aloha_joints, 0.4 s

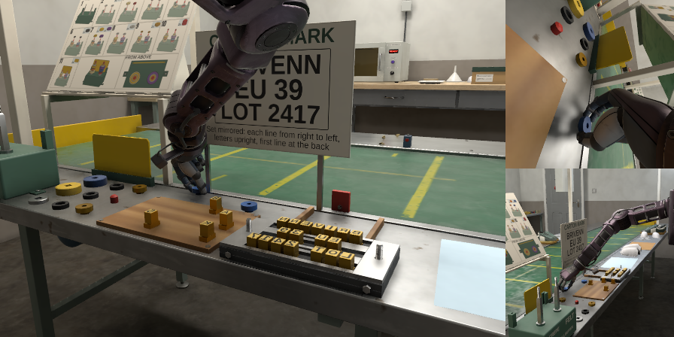R joints 79 2 -121 69 -144 30 -141, 575 113 8, 40 -18 -90, 43 90 1, 24, tips 13 21 104, 20 57 105, 5 58 104, -8 33 53, -17 33 48. Torso joints 644. Base. Camera -54 -371 242, 84 48 -24, 49 -87 -1
[1.383, 0.026, -2.107, 1.204, -2.512, 0.527, -2.465, 0.29, 0.013, 0.021, 0.104, 0.020, 0.057, 0.105, 0.005, 0.058, 0.104, -0.008, 0.033, 0.053, -0.017, 0.033, 0.048, 0.644, 0.000, 0.000, 0.000]

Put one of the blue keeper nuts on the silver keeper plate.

[1.451, 0.104, -2.067, 1.440, -2.558, 0.679, -2.384, 0.11, 0.013, 0.028, 0.103, 0.019, 0.052, 0.104, 0.005, 0.054, 0.104, -0.008, 0.033, 0.050, -0.017, 0.033, 0.045, 0.644, 0.000, 0.000, 0.000]
